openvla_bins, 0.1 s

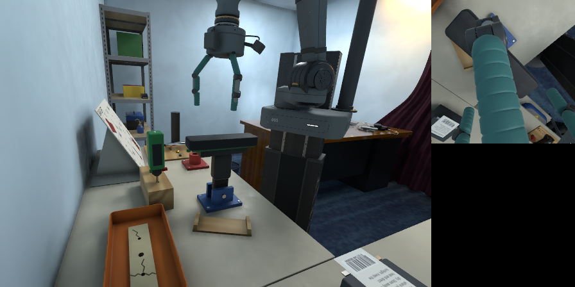R 17 -103 594, -5 96 28, -39 -27 88, 128. Base. Camera 1169, 5 -96 -28

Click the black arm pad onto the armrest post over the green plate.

128 128 128 128 128 128 255 128 128 128
